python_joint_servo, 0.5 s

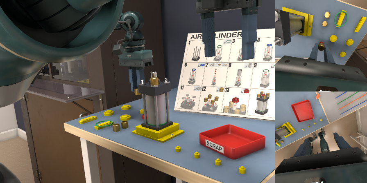R joints 128 61 -114 123 -71 89 -108, 364 -249 251, 1 -1 -100, -24 -97 0, 82. L joints 96 33 -106 93 -85 77 59, 489 146 115, 0 0 -100, -2 100 0, 20. Torso joints 413. Base. Camera -113 -530 310, 65 73 -22, 73 -68 -8
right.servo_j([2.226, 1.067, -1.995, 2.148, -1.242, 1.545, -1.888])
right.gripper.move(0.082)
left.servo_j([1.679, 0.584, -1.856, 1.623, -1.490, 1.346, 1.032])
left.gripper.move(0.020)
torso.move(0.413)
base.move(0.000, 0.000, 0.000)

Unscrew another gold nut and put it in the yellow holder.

right.servo_j([2.230, 1.066, -1.992, 2.146, -1.237, 1.550, -1.888])
left.servo_j([1.539, 0.538, -1.948, 1.545, -1.592, 1.179, 1.030])
left.gripper.move(0.014)
torso.move(0.410)
